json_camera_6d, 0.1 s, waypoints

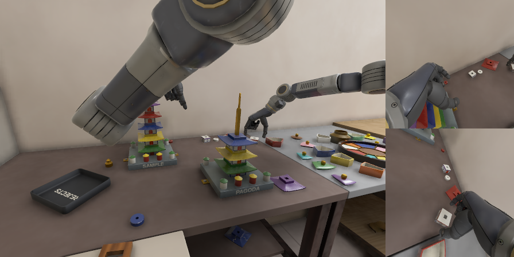R 308 29 914, -1 96 29, -92 -12 38, 47, tips 15 5 124, 15 91 126, 6 43 74, -10 41 66, -21 40 59. L -40 -98 743, 35 86 36, 23 29 -93, 38, tips 15 -10 124, 15 -83 125, 6 -43 74, -10 -40 66, -22 -39 59. Camera 334, 1 -96 -29
{"right": {"position": [0.308, 0.029, 0.914], "rotation": [-0.395, 0.263, -0.880, -0.919, -0.125, 0.375], "gripper": 0.047, "thumb": [0.015, 0.005, 0.124], "index": [0.015, 0.091, 0.126], "middle": [0.006, 0.043, 0.074], "ring": [-0.010, 0.041, 0.066], "little": [-0.021, 0.040, 0.059]}, "left": {"position": [-0.040, -0.098, 0.743], "rotation": [0.907, -0.410, 0.098, 0.231, 0.289, -0.929], "gripper": 0.038, "thumb": [0.015, -0.010, 0.124], "index": [0.015, -0.083, 0.125], "middle": [0.006, -0.043, 0.074], "ring": [-0.010, -0.040, 0.066], "little": [-0.022, -0.039, 0.059]}}

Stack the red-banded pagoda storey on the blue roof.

{"right": {"position": [0.308, 0.052, 0.921], "rotation": [-0.390, 0.261, -0.883, -0.921, -0.121, 0.371], "gripper": 0.037, "thumb": [0.015, 0.014, 0.124], "index": [0.015, 0.087, 0.126], "middle": [0.006, 0.043, 0.073], "ring": [-0.010, 0.041, 0.065], "little": [-0.021, 0.040, 0.060]}, "left": {"position": [-0.040, -0.098, 0.743], "rotation": [0.907, -0.411, 0.092, 0.227, 0.293, -0.929], "gripper": 0.039, "thumb": [0.015, -0.010, 0.124], "index": [0.015, -0.084, 0.125], "middle": [0.006, -0.043, 0.074], "ring": [-0.010, -0.041, 0.065], "little": [-0.021, -0.039, 0.059]}}
